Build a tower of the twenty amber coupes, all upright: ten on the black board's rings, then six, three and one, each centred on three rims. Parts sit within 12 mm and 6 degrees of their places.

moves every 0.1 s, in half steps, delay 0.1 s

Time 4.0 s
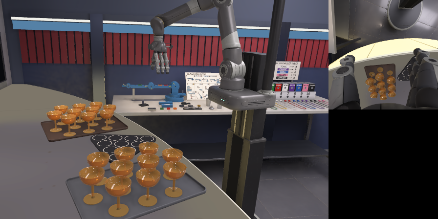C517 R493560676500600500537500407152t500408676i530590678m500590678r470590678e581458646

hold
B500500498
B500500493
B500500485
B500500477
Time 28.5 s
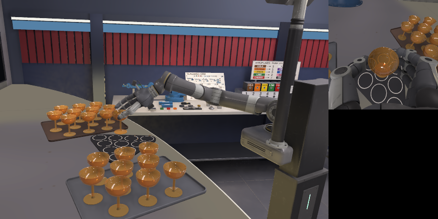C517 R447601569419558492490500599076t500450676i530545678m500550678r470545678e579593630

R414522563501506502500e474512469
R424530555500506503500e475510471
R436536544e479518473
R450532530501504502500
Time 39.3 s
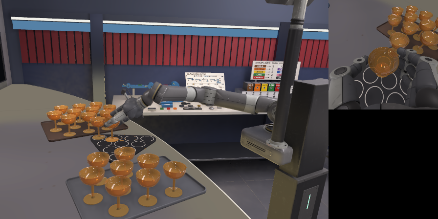C517 R439610561422558524530501595078t500450676i530544678m500551678r470544678e564586610

R480514510501506502500m500493500
R492502503t500503500i500501500m500494500
Rr500501500
hold
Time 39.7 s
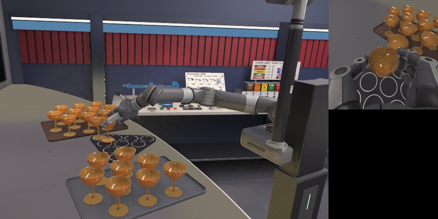C517 R436611562423557527533500594078t500450676i530545678m500551678r470544678e563587608

hold
Rm500492499
Rt500504499r500499500
Rt500505499i500499500
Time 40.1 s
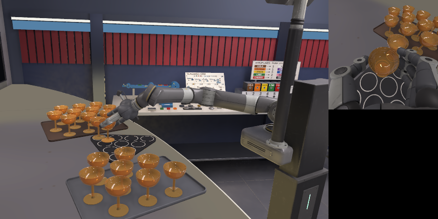C517 R436611562423557527533500594078t500449676i530545678m500551678r470545678e563587608

hold
R493504500m500493500
R478512504
R474518505499500498500t500504500i500501500m500494500
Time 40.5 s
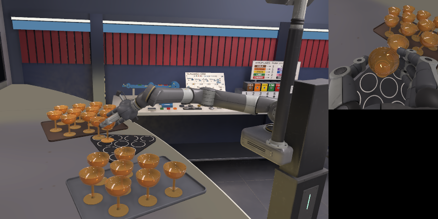C517 R434613562423557527533500594078t500450676i530544678m500551678r470544678e563587606

R481520505t500503500r500501500
R492516503
R497512502t500502500
R498508501t500503500
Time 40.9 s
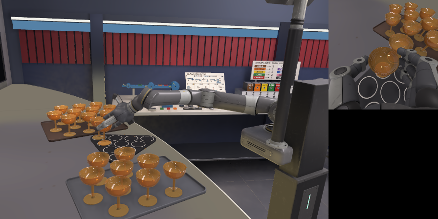C517 R431617563423558526533500594078t500450676i530545678m500551678r470544678e562588605

R500504500t500504500m500492499
Rt500505500i500499500r500499500
Rt500506500
hold
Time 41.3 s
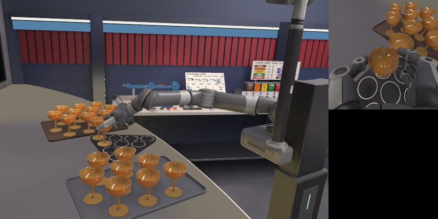C517 R431617563423558527533500594078t500449676i530545678m500550678r470544678e562589605

Rm500494500
Rt500505500
Rt500504500
Ri500501500m500494500r500501500
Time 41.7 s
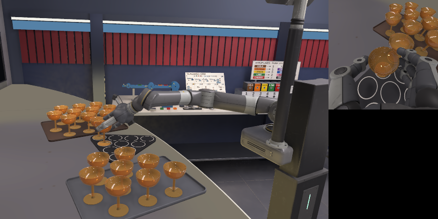C517 R431617563423558526533500594078t500450676i530544678m500551678r470544678e562589605

Rt500502500m500497500
R501502502502500499500t500501500i500499500m500500501r500499500
Rt500499500i500501500m500502500r500501500
R498500501t500497500i500503500m500503500r500503500
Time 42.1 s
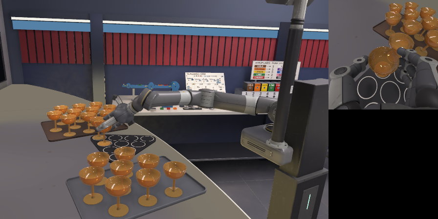C517 R431617563423558527533500594079t500449676i530545678m500552679r470544678e562589605

R500498500t500495500i500505500m500504500r500505500
Rt500492500i500511500m500507500r500512500
R504496499t500492500i500512500m500507500r500512500
R508496497501500502500i500509500m500503500
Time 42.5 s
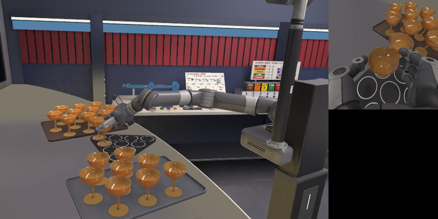C517 R431617563423558527533500594092t500443676i530554678m500558679r470554678e562588605

R520490493e507508512
R533482485e505504514
R547474476500496500500e514490525
R562468466500488500500e522482539
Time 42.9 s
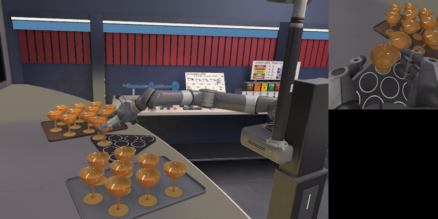C517 R438613560422557526531500595096t500440676i530558678m500559679r470558678e564588608

R574470456500478500500e526492548
R577468446500470500500e529492548
R580474439499466498500e528496547
R576482437500464497500e525506539
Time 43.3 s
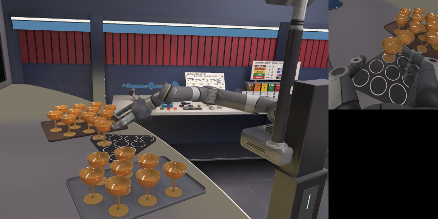C517 R455607548418557509511500599096t500440676i530558678m500559679r470558678e570587619

R574484436499464498500e525506536
R575492433499462498500e522508529
R572490430500462500500e519510525
R574490426500464500500e515506519
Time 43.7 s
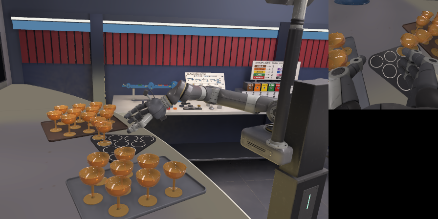C517 R471605533419557487483499599096t500440676i530558678m500559679r470558678e575589626

R576494425499466498500e510508513
R573496424499468498500e502510503
R573496424499470498500e499508498
R573496421499472498500e493504490
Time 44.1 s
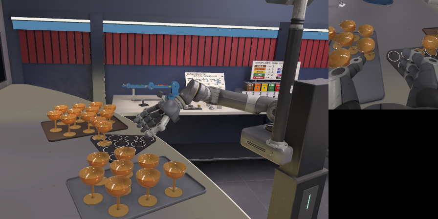C517 R488603516424557468460500592096t500440676i530558678m500559679r470558678e575590627

R572498423500476500500e488498484
R571498421500478500500e484492479
R572498423499482498500e480488470
R572498423499484498500e477484467
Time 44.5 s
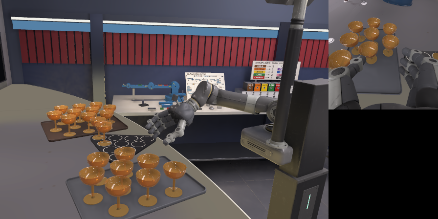C517 R504603498431557456446500584096t500440676i530558678m500559679r470558678e572589622

R571498421500486500500e474478459
R569500419500490500500e470476450
R566502425500492500500e470480447
R553502434500492500500e475480451
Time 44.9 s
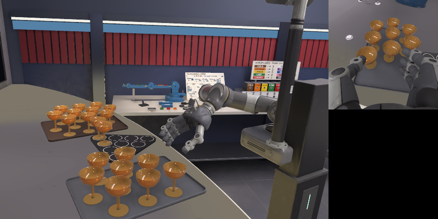C517 R519603481434557451440499580096t500440676i530558678m500559679r470558678e566583612

R538506448e479488456
R519510463e483500465
R506508478500498500500
R501504492
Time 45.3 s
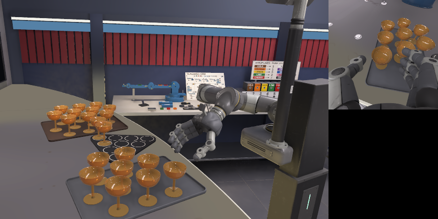C517 R524605472436557449438499578096t500440676i530558678m500559679r470558678e562582604

hold
hold
hold
hold
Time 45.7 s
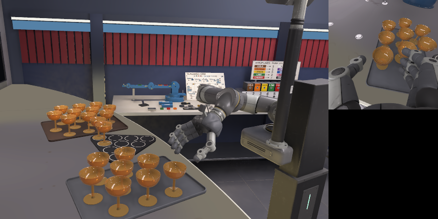C517 R524605472436557449437499578096t500440676i530558678m500559679r470558678e562582604

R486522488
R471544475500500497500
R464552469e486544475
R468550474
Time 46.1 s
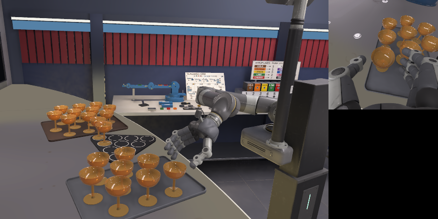C517 R519613467437558449437500578096t500440676i530558678m500559679r470558678e560588600

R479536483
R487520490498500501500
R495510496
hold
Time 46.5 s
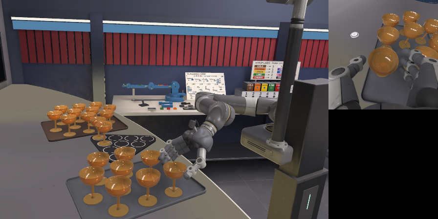C517 R516618465436558449437500578096t500440676i530558678m500559679r470558678e559592598

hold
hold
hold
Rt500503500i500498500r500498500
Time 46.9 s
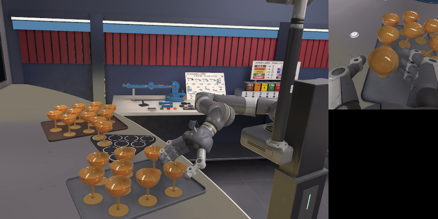C517 R516618465436558449437500578096t500440676i530558678m500559679r470558678e559592598

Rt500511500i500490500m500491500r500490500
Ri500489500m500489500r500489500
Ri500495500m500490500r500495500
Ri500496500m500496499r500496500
